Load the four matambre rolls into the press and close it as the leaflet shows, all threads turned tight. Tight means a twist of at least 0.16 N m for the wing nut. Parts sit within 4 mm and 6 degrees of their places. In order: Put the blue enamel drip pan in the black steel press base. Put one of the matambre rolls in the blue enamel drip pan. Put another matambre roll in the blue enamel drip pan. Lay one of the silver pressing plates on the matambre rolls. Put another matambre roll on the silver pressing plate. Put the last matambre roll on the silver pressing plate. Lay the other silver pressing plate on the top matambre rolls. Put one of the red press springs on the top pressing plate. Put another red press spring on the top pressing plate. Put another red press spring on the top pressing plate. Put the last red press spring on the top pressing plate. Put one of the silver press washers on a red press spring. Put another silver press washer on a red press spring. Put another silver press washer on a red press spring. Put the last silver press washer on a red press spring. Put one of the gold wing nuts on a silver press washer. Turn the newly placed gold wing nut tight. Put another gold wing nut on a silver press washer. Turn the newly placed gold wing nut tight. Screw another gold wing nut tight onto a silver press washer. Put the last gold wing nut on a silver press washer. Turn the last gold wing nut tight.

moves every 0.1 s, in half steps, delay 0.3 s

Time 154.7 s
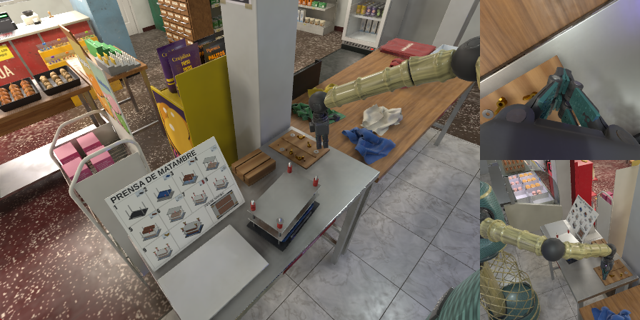C544 R580699485518598499496500400000e657580429

R514512503
R529512506
R540512509
R546512510
R546512507
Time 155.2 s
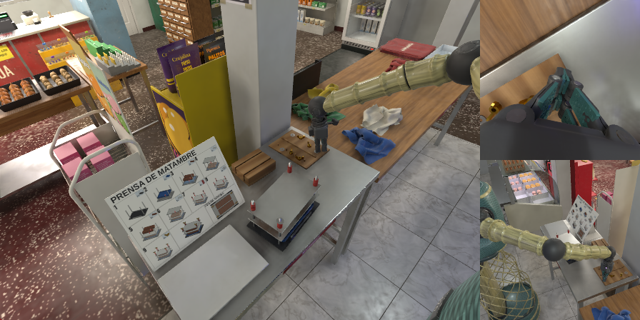C544 R582703485516599500496500400000e658582428

R544512507e526508497
R542512506
R540512505
R528512503
hold
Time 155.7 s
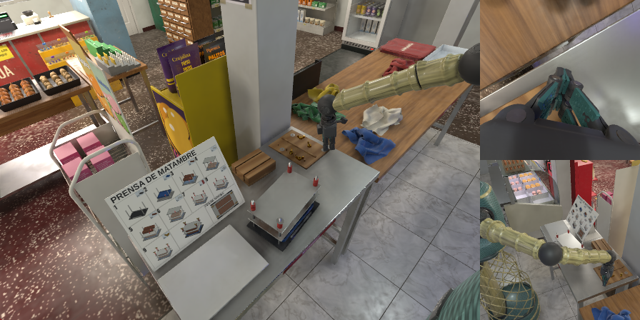C544 R592703488516599500496500400000e666582427

hold
hold
R512510499
R514510498
R512502499
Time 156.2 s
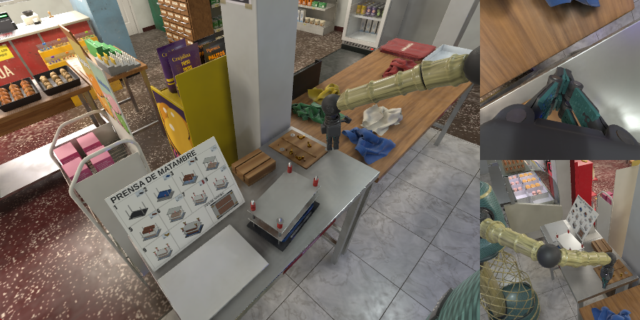C544 R595703488516599500496500400000e667582427

R507494499
R500490500
R493488501500500500523
R494490499
hold
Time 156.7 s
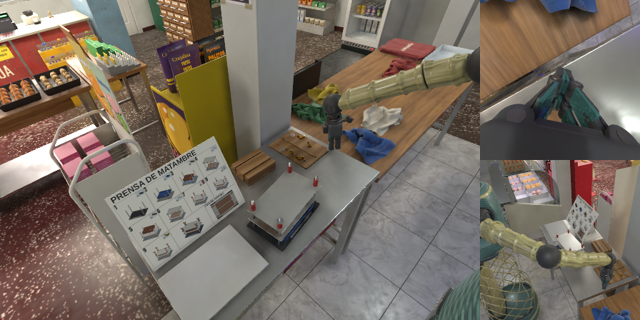C544 R597702488517598499496500400000e669582426

hold
hold
hold
hold
hold
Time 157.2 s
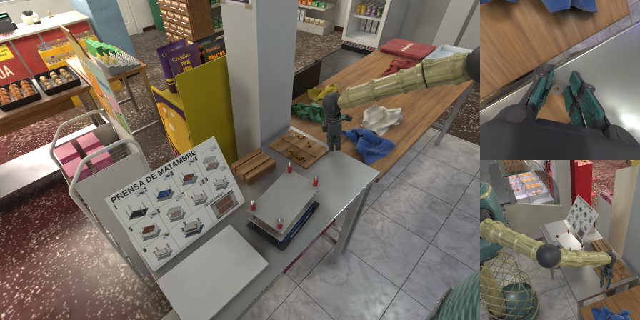C544 R596701489517599499496500400029e668581426

hold
R500506500
R501512498
R499516497
R498514499
R498506499
